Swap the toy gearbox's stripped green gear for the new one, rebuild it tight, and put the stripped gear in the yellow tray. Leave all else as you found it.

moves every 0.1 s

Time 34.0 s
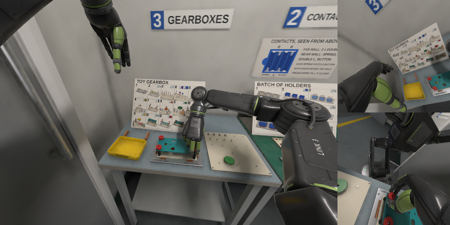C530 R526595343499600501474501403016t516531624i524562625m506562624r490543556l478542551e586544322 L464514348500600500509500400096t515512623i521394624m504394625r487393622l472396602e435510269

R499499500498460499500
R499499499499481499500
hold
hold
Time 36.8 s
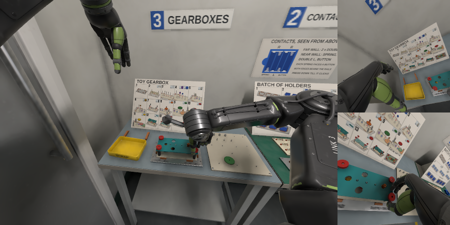C530 R526595343499600501554500584030t515524624i523570626m506569625r490541566l479539560e588537318 L464515348500600500509500400096t515512623i521394624m504394625r487393622l472396602e435510269

R500499499500553498500e453469513
R500498499501552499500e460476508
R500499498500543499500
R500499498500532499500e480490502
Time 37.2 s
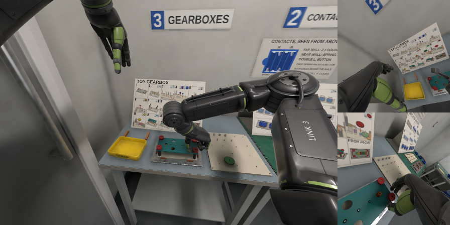C530 R526595343500600500596500526030t515524624i523570626m506569625r490541566l479539560e572527323 L464514348500600500509500400096t515512623i521394624m504394625r487393622l472396602e436510269

R500500499500526500500
R499499499500524500500e484485497
R499499498500517500500e483479494
R499498499501508500500
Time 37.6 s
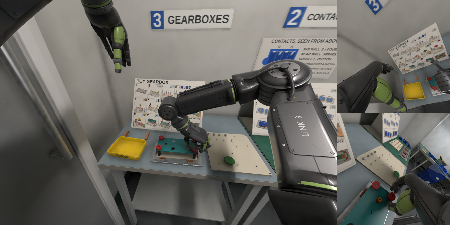C530 R525596343500600500600500492030t515524624i523570626m506569625r490541566l479539560e565520321 L464514348500600500509500400096t515512623i521394624m504394625r487393622l472396602e436510269

hold
hold
hold
hold
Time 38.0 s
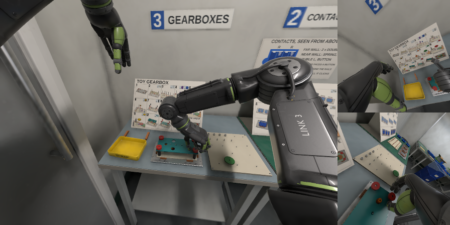C530 R526596343500600500600500490030t515524624i523570626m506569625r490541566l479539560e565520321 L464515348500600500509500400096t515512623i521394624m504394625r487393622l472396602e436510269

R499498498500499499500t500505500i500495500m500496500
hold
R500499499500498500500i500494500m500496500
R500499499500497500500t500504500i500495500m500496500
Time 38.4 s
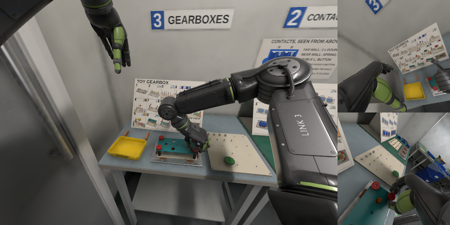C530 R526596343500600500600500491023t515528624i523565626m506565625r490541566l479539560e565520321 L464514348500600500509500400096t515512623i521394624m504394625r487393622l472396602e436510269

R500498499500495500500t500499500i500499500m500499500
R499498499500490500500t500506498i500497499m500498499r500500499l500500499
R499499499500479500500t501513496i499494498m500496498r500500497l501500498e506496496
R500499498499467501500t501518495i499492497m500493497l501500497
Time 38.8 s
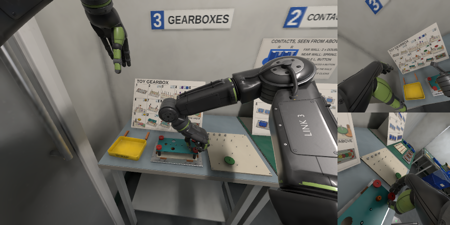C530 R525596343500600500599500510018t516530624i524562625m506564625r490541565l479539559e566519320 L464515348500600500509500400096t515512623i521394624m504394625r487393622l472396602e436510269

R500499498499457501500t501516495i499492497r500500497
R500500498499450500500t501516495i499491497m500492497r500500497l501500497
R500500498499446500500r500500497e543516490
R499500498499445501500r500500497l500501498e555535489
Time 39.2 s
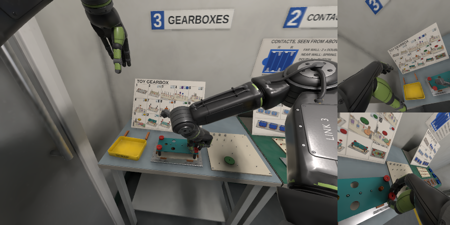C530 R526595343500600500567500574017t516531624i524562625m506563624r490540561l479539555e580522317 L464514348500600500509500400096t515512623i521394624m504394625r487393622l472396602e436510269

R499501498498446501500t500516495r500500497l500500498e561549485
R499501498498446501500e557556478
R499501498499448501500r500501497l500501498
R499502498499450501500
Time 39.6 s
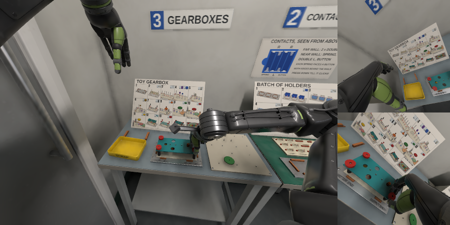C530 R525595343500600500493500600017t516531624i524562625m506563624r490540558l479539553e603543307 L464515348500600500509500400096t515512623i521394624m504394625r487393622l472396602e435510269

R499502498499452501500
R499502498498454501500
R499502498498455501500r499501499l500501499
R499502498498456501500
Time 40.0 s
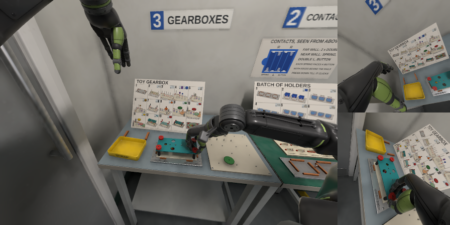C530 R526595343501600501431500572017t515530624i524561625m506563624r490541557l479541552e613554297 L464514348500600500509500400096t515512623i521394624m504394625r487393622l472396602e435510269

R499502498497456501500
R499502498497455501500
R499502498497455501500
R499501498497453501500
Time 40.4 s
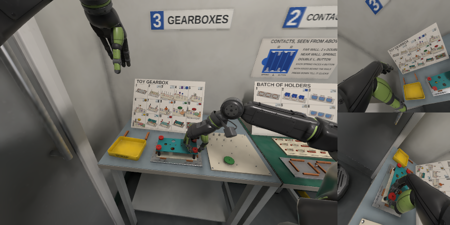C530 R526595343501600501403501523017t515530624i524561625m506562624r490542556l478541551e611553300 L464514348500600500509500400096t515512623i521394624m504394625r487393622l472396602e435510269

R499501499497449501500
R499501499498446501500t502518495i499493498m500494498r500501500l500501500
R499500499498445501500
R499500499497445500500
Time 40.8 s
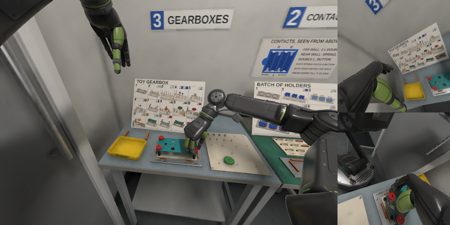C530 R526595343500600502420501440017t516530624i524561625m506562624r490543556l478542551e600548312 L464514348500600500509500400096t515512623i521394624m504394625r487393622l472396602e435510269

R499500500497445500500e458491531
R499499500498445500500e458487526
R498499499498445500500
R498499499498456499500e468492515
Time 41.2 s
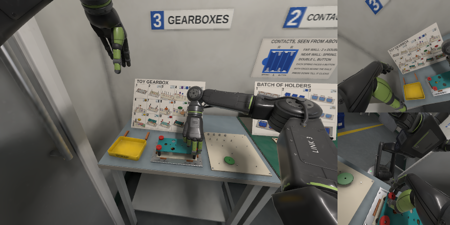C530 R526595343499600501490501400017t516531624i524562625m506563624r490543556l478542551e583544323 L464515348500600500509500400096t515512623i521394624m504394625r487393622l472396602e435510269

R499499499498478499500
hold
R499499499500499500500
hold
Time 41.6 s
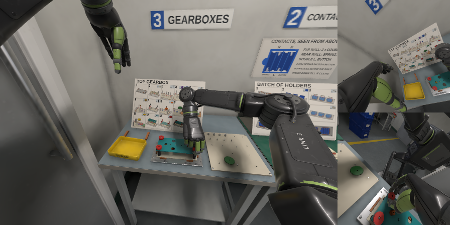C530 R526595343500600500510500401017t516531624i524562625m506563625r490543556l478542551e579542325 L464514348500600500509500400096t515512623i521394624m504394625r487393622l472396602e436510269

hold
R499499498500507499500t500509498i499495499m500496499
R499500498500516499500t500501500i500499500m500499500
R499500498501531500500t500498500i500502500m500502500
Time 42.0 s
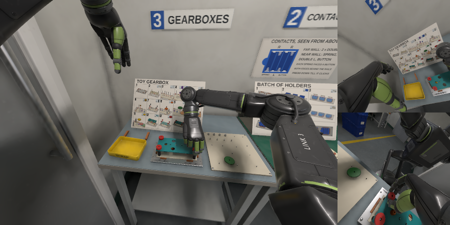C530 R526595343500600500499500400018t516530624i525563626m506563625r490543556l478542551e581543324 L464514348500600500509500400096t515512623i521394624m504394625r487393622l472396602e435510269

R499500498501545500500t500497500i500504500m500504500e531505484
R499499498501552500500t500496500i500505500m500505500
R499498498501553499500m500503500
R499498497501553499500i500503500r500499502l500499501e538510471
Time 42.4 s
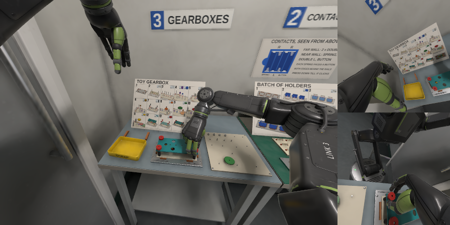C530 R526595343501600500433501426027t516526624i525568626m506568625r490543556l478542551e595546316 L464515348500600500509500400096t515512623i521394624m504394625r487393622l472396602e435510269

R499498498502553500500t500499500i499502500r500499504l501498505
R498499498502553500500m500501500l500499504
R498499498501553500500t499499500r500497504l501497504
R499499499501550500500r500498503l501499503
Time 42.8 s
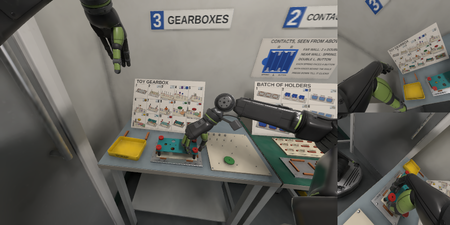C530 R525595343501600500400501497029t516525624i524569626m506569625r490541561l478540555e609552303 L464514348500600500509500400096t515512623i521394624m504394625r487393622l472396602e435510269

R499499499501546500500r500499503
R499498499502545499500r500501503
R499498499502545499500r500500502l500500502
R499499500501545499500r500500502
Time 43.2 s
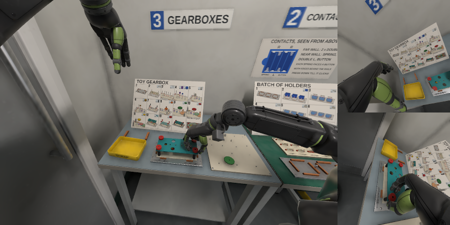C530 R525595343501600500420500560030t515525624i524569626m506569625r490540564l479539558e613555297 L464515348500600500509500400096t515512623i521394624m504394625r487393622l472396602e435510269

R500499500501545500500e491488509
R500499500501547499500
R500498501502550499500m500501501
R500498500502552499500
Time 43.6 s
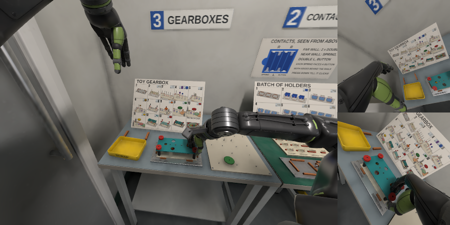C530 R525595343500600500468501595030t515525624i524569626m506569625r490540565l478539559e607547305 L464514348500600500509500400096t515512623i521394624m504394625r487393622l472396602e435510269

R500498500501553499500
R500497500501553499500r500500501
R500498499501553498500e450476529
R499498499501553498500e451472521
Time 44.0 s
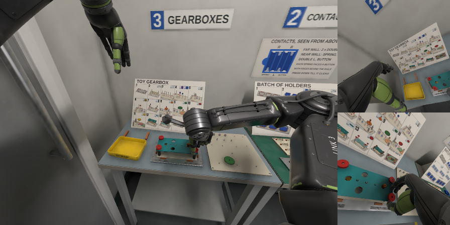C530 R526595343499600500545500590030t515525624i524569626m507570626r490540566l478539559e588536318 L464514348500600500509500400096t515512623i521394624m504394625r487393622l472396602e435510269

R499498499501553499500e454471513
R500499498501552499500e461476508
R500499498500544499500e470482504
R500500499500535499500e478488502
